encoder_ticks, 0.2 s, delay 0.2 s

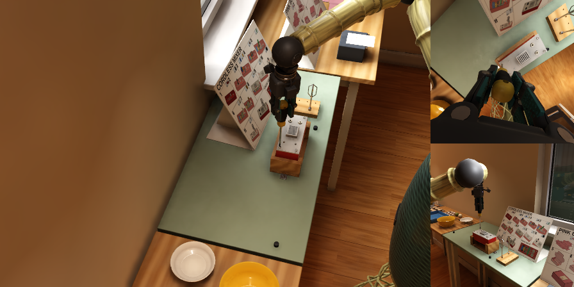R joints 129 53 63 120 -68 -84 106, 608 -216 283, 0 -1 -100, -70 -71 1, 31. Torso joints 627. Base. Camera 286 888 1393, 31 -60 -74, -91 -42 -4
3517,2645,2763,3419,1273,1092,3253,31,627,0,0,2048

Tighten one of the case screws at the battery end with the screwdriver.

3476,2664,2816,3423,1256,1071,2718,22,626,0,0,2048
